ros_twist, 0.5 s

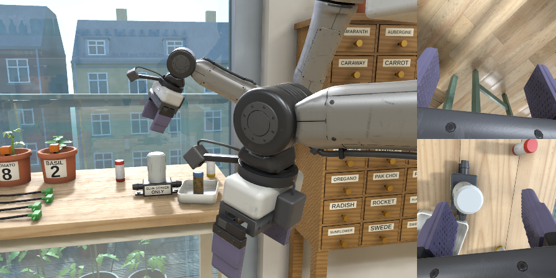R 392 -546 205, 36 -33 -87, -2 -94 34, 70. L 445 4 112, 2 -20 -98, -94 -33 5, 94. Base. Camera 680 338 331, -45 -87 -19, -89 46 -1

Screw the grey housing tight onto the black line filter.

right_twist: {linear: {x: 0.001, y: 0.000, z: 0.003}, angular: {x: -0.01, y: -0.02, z: 0.00}}
right_gripper: {position: 0.070}
left_twist: {linear: {x: 0.000, y: 0.000, z: 0.000}, angular: {x: 0.00, y: 0.00, z: 0.00}}
left_gripper: {position: 0.094}
cmd_vel: {linear: {x: 0.000, y: 0.000}, angular: {z: 0.000}}
